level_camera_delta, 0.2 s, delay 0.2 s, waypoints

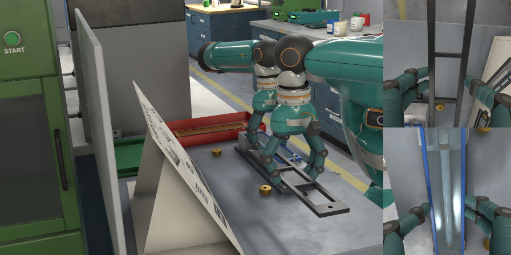R 180 444 1156, 2 100 -6, -97 0 -26, 49, tips 0 -33 145, 12 33 146, -12 33 146. L 172 389 838, 0 100 0, -97 0 -26, 50, tips 0 33 145, 12 -33 146, -12 -33 146. Base. Camera 1334, -2 32 95, 100 6 0

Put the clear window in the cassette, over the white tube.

R498503506503500501486t500517496i500487498m500486497 L500500499500500499485t500472491i500523494m500524493 B500500500
